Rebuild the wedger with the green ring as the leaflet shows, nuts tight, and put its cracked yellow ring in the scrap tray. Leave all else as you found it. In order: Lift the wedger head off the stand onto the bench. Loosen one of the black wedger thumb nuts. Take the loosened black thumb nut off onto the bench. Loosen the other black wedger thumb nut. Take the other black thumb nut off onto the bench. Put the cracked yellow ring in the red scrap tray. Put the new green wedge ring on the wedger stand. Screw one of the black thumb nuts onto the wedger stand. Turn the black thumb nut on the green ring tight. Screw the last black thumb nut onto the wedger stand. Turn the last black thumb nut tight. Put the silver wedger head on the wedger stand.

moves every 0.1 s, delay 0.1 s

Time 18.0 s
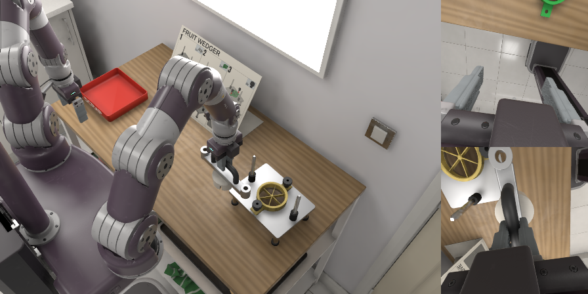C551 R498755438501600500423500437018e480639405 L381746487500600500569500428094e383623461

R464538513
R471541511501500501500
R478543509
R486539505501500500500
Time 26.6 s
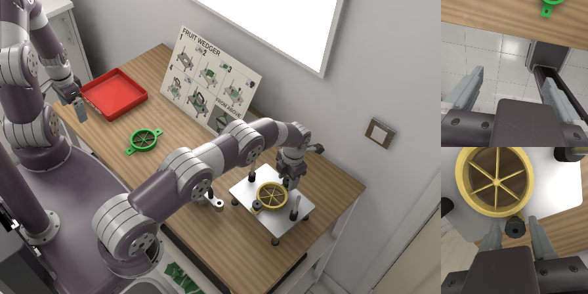C551 R554781441501600500480501598045e510684403 L381745487500600500569500428094e383623461

R499499498501555500500
R499499498501555500500
R499499498500555500500
R499499499500554500500
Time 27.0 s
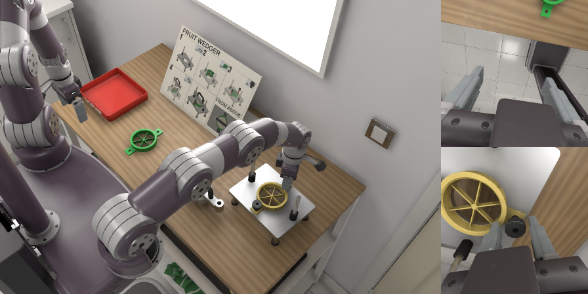C551 R554781441500600500548500588045e510684403 L381745487500600500569500428094e383623461

R500499499500555500500
R500499499501555500500
R499499499501555500500
R499499498500555500500
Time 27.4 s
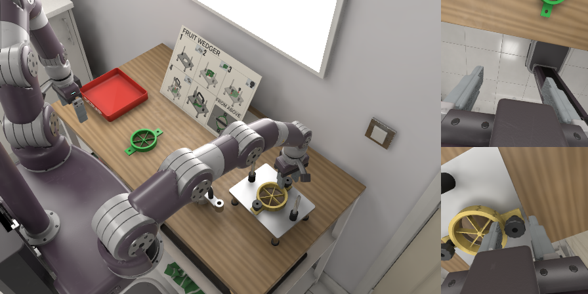C551 R554780441500600500596500527045e510684403 L381745487500600500569500428094e383623461

R499499498500555500500e502501501
R500499499500554500500
R500499499501555500500
R499500499501555500500
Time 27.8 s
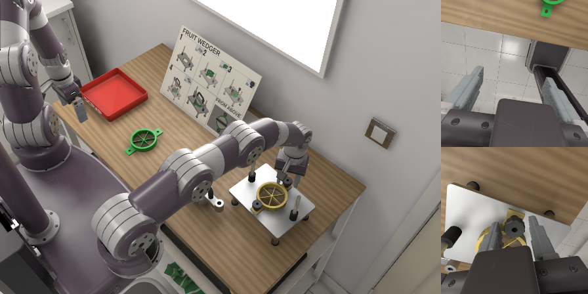C551 R554780441499600499587500450045e511685403 L381745487500600500569500428094e383623461

R499499499501555500500
R499499498500554500500
R499499498500555500500
R499499499500556500500
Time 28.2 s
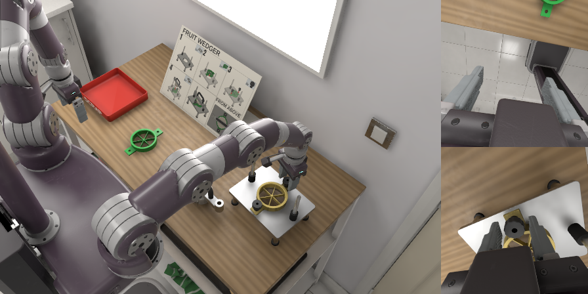C551 R554781441499600500525500403045e511684403 L381745487500600500569500428094e383623461

R500499499501555500500
R500499499501554500500
R500499499501555500500
R500499499500555499500
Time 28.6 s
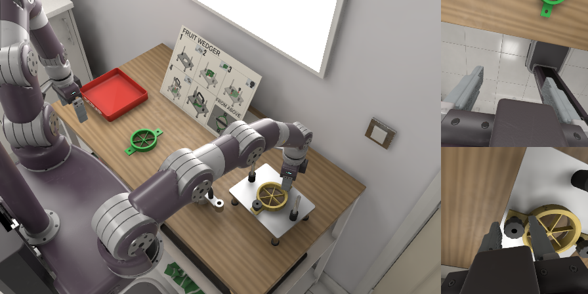C551 R554781441499600501440500420045e511684403 L381745487500600500569500428094e383623461

R499499499500555499500
R499499499501555500500
R500499499501551500500
R500499499500532500500
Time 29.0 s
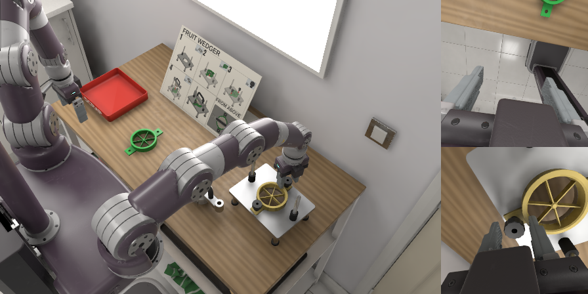C551 R554781441500600501402500478045e511684403 L381745487500600500569500428094e383623461

R499499499500512500500
hold
R499499498500500500460
R500499498500500500460
